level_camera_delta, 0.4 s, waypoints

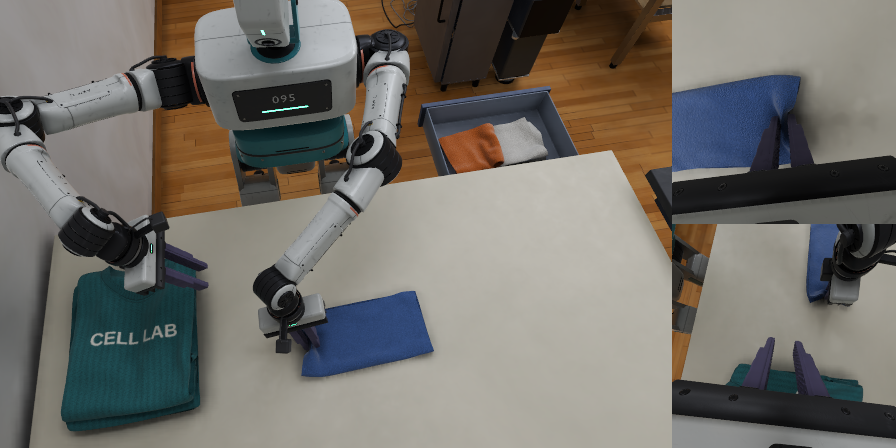R -288 880 340, 42 91 7, 16 0 -99, 30. L -75 1054 248, 19 97 -14, -97 16 -20, 13. Base. Camera 1871, -2 89 46, 100 2 0

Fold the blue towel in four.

R500501499 L503504501500500501496 B500500500
